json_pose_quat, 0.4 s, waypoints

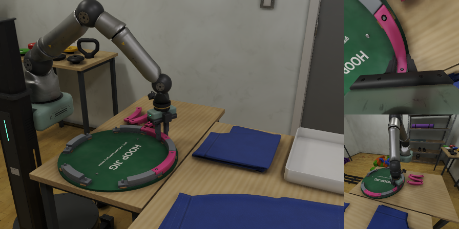R 87 -559 18, 0 1 -100, 87 -49 0, 25. Camera -1066 -1135 685, 83 38 -41, 42 -91 0
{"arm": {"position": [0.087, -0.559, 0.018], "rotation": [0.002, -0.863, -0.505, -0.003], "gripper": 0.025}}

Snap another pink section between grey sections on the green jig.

{"arm": {"gripper": 0.040}}
